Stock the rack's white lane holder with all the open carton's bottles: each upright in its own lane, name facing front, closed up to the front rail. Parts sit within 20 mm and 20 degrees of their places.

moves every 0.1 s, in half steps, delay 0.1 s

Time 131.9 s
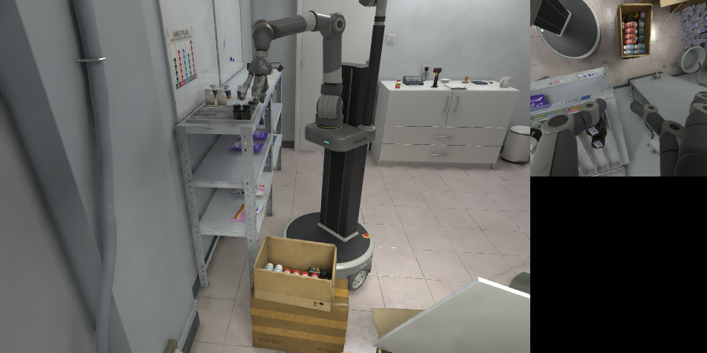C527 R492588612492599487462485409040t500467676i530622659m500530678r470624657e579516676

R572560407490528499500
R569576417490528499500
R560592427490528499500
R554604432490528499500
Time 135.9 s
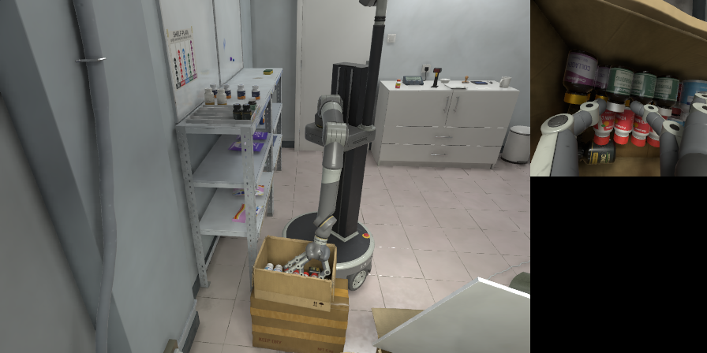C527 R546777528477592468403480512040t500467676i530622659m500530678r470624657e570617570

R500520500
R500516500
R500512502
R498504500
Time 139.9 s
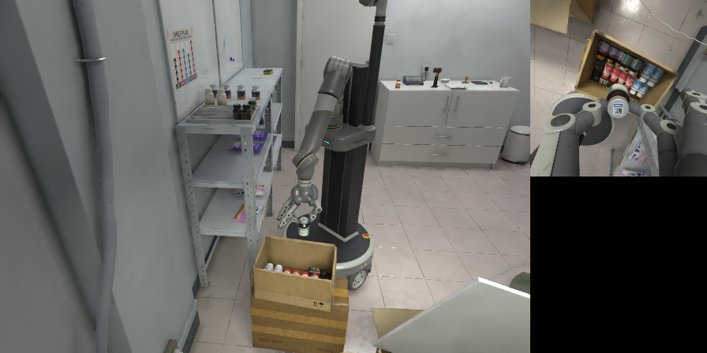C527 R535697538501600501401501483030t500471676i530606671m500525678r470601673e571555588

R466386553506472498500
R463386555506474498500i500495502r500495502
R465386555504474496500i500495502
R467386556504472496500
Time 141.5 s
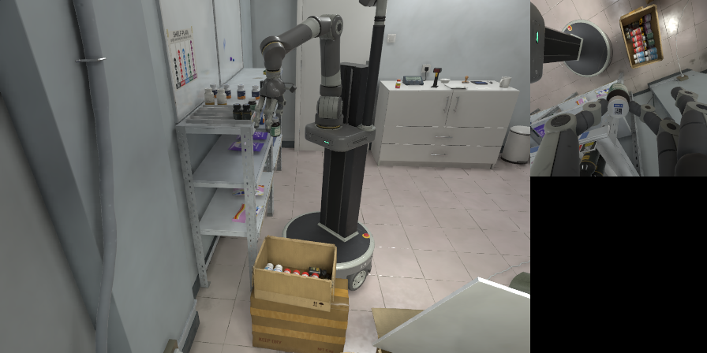C527 R506600590502600510446509417030t500471676i530595676m500525678r470594676e572517653

R443414582504474496500
R443416586504474494500
R445420588504472494500
R447428592504472496500
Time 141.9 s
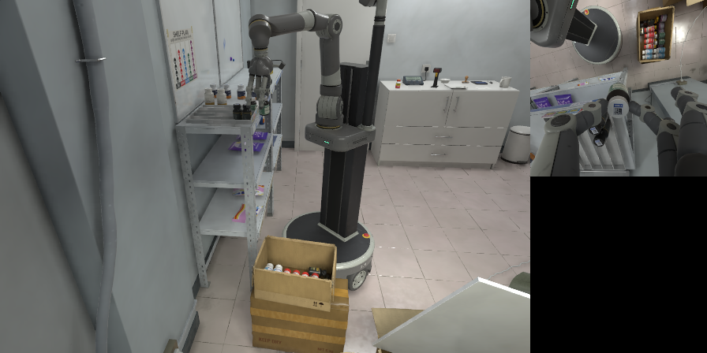C527 R494581609503599512464512408030t500471676i530595676m500525678r470594676e572516658

R448442602504474496500
R451456612504474494500
R455476617504474494500
R456490621504474496500
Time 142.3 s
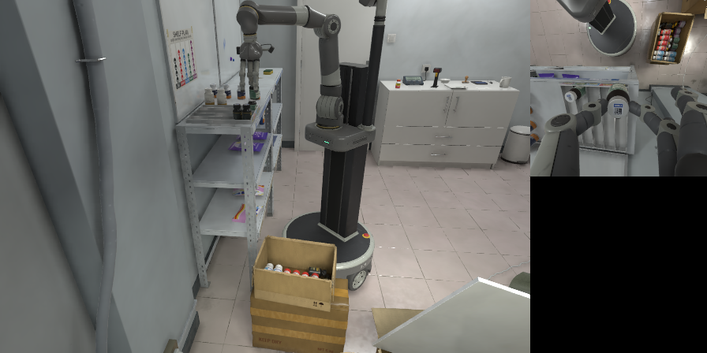C527 R483570632504599514484514402030t500471676i530595676m500525678r470594676e571516660

R456498623504474496500
R454502623504476496500
R453508615504480496500
R456512603504484498500e468506479
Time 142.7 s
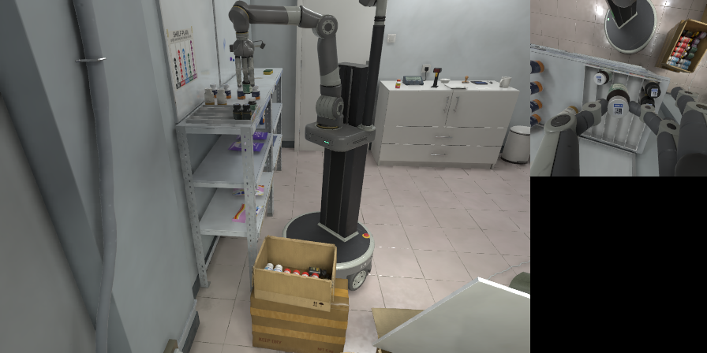C527 R473569659504599517503516401030t500471676i530595676m500525678r470594676e568516661

R466516580502490498500
R478516552502494500500
R488510527
hold
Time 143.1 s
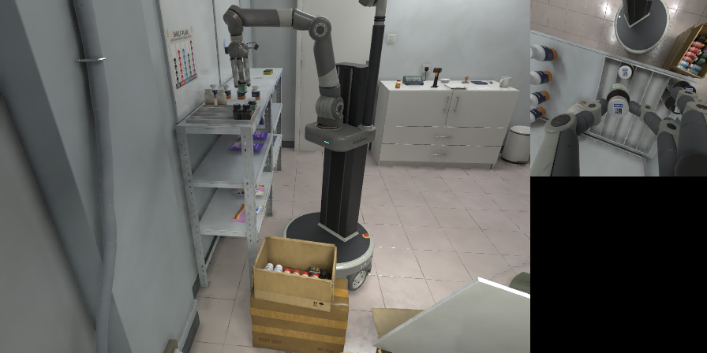C527 R466573674504598518511517402030t500471676i530595676m500525678r470594676e562518657

R500500500
hold
hold
hold
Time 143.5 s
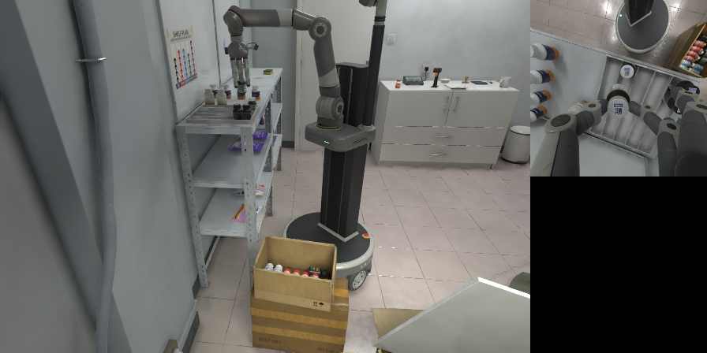C527 R466573675504598518511518402030t500471676i530595676m500525678r470594676e561518657

R498524498498500498500
R498548500
R496562500498500498500
R500564500
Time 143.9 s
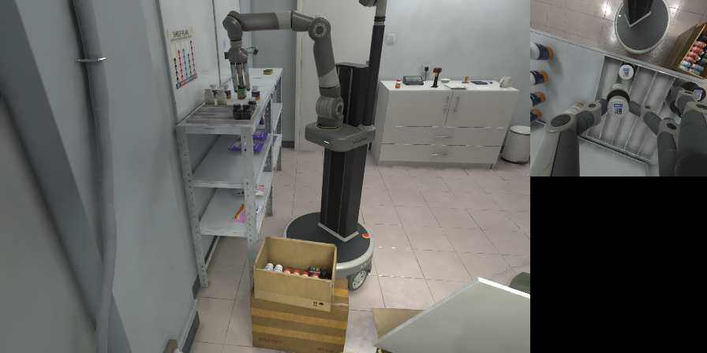C527 R466580675505598517511517402030t500471676i530595676m500525678r470594676e561518657

R500558500
R500550500
R500536500
R500522498
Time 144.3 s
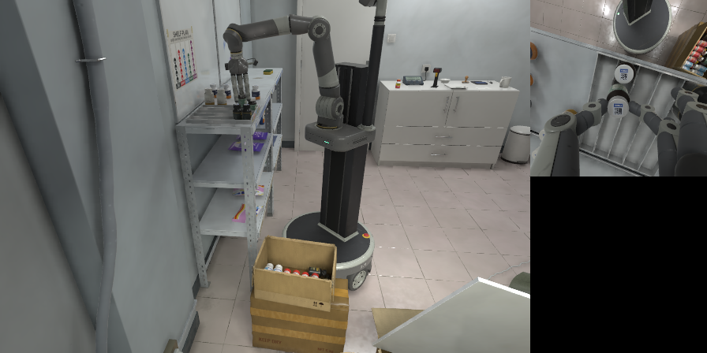C527 R466593675506598517511516402030t500471676i530595676m500525678r470594676e560518656

R501514492
R501512488498500500500
R500514496494500502500
R501516508486500503500
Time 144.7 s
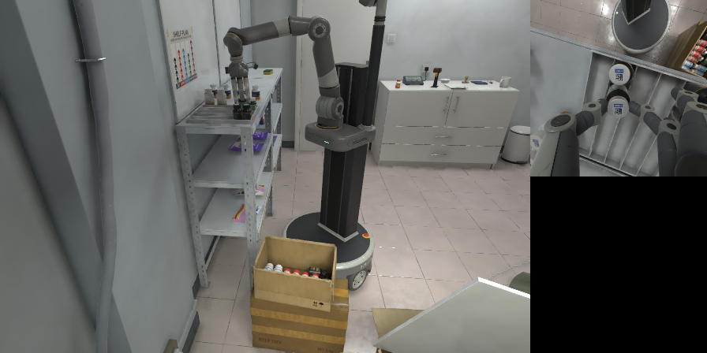C527 R466596673506599516511515402030t500471676i530595676m500525678r470594676e560518656

R506514521478500502500
R508512527474500504500
R505510518480500502500
R503506510490500501500
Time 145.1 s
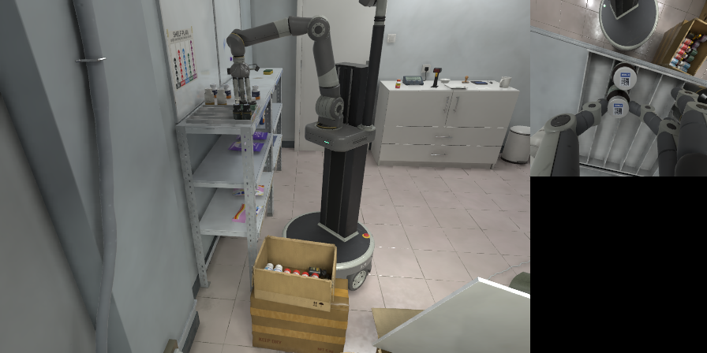C527 R467599677503600500511500401030t500471676i530595676m500525678r470594676e561518659

hold
R502500500
hold
hold
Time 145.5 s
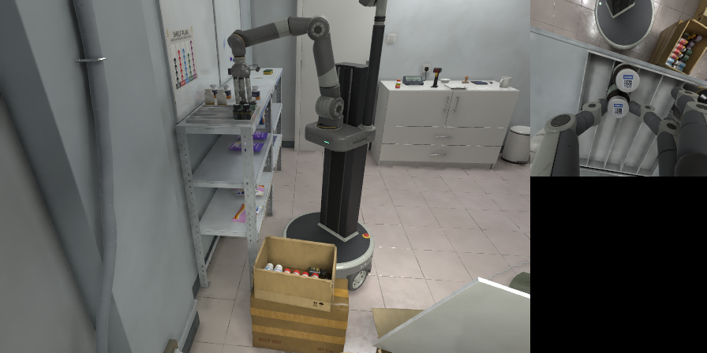C527 R467600677503600498511497401030t500471676i530595676m500525678r470594676e561518660

Rt500506498m500491497
Rt500502499m500497499
Rt500499500m500501500
Rt500498500m500502500
Rt500496500m500503500
hold
Rt500498500
Ri500510495m500502500r500510495
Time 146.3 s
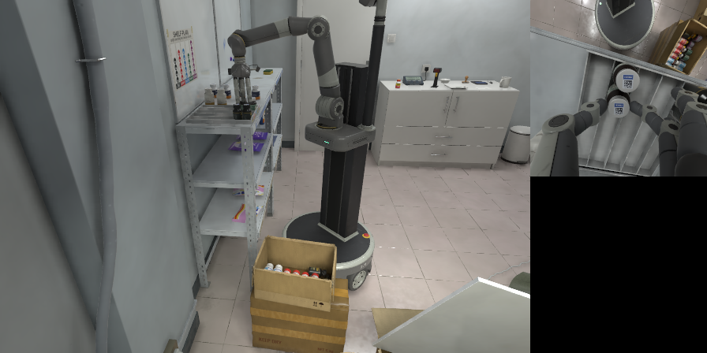C527 R467600677503600498511497401037t500468676i530595676m500528678r470594676e561518660

R500496500i500519489r500517491
R500472500i500520488r500517491
R500446496i500518488r500516490
R508436479500496500500i500511492r500514490
